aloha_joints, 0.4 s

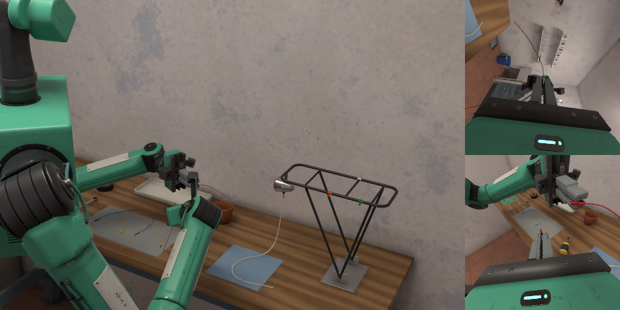R joints 24 8 -51 107 -113 64 -43, 404 183 961, -15 89 -43, 98 18 3, 3. L joints -11 30 8 117 114 -62 18, 464 230 1017, 39 -92 1, 0 1 100, 5. Torso joints 711. Camera 142 -1233 1796, 26 87 -42, 96 -27 3
[-0.195, 0.526, 0.146, 2.043, 1.987, -1.074, 0.322, 0.05, 0.422, 0.140, -0.883, 1.872, -1.975, 1.121, -0.756, 0.03, 0.711]

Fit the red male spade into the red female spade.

[-0.180, 0.521, 0.125, 2.045, 1.970, -1.059, 0.332, 0.00, 0.390, 0.124, -0.769, 1.836, -1.777, 1.179, -0.443, 0.00, 0.711]
